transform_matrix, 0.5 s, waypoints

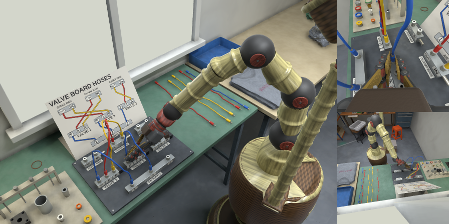R 571 360 77, 38 66 -65, 86 -50 1, 12. Base. Camera 23 892 1049, 39 -61 -69, -84 -54 -1
matrix: 0.323 0.865 0.385 0.571 0.564 -0.502 0.655 0.360 0.760 0.006 -0.650 0.077; gripper: 0.012
base: 0.000 0.000 0.000

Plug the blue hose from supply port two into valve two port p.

matrix: 0.329 0.864 0.382 0.571 0.572 -0.504 0.647 0.360 0.751 0.006 -0.660 0.077; gripper: 0.022
